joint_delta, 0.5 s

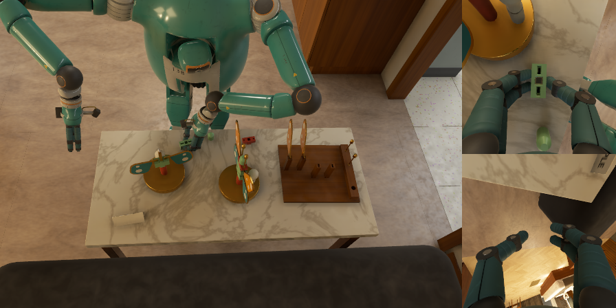R joints 90 94 -95 129 63 -61 43, 429 -358 153, 41 -12 -91, 86 40 33, 35, tips 0 -26 145, 12 26 147, -12 25 147. L joints 79 45 -96 127 41 -52 138, 317 -3 31, 19 -43 -89, -92 -40 0, 17, tips 0 17 144, 12 -18 146, -12 -17 146. Torso joints 481. Base. Camera 1024 142 1193, -50 2 -86, -7 100 6

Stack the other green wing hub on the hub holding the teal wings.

R500499500499500500500501t500500500i500500500m500500500 L620531553532667489475485t500489496i500509497m500509497 B500500500
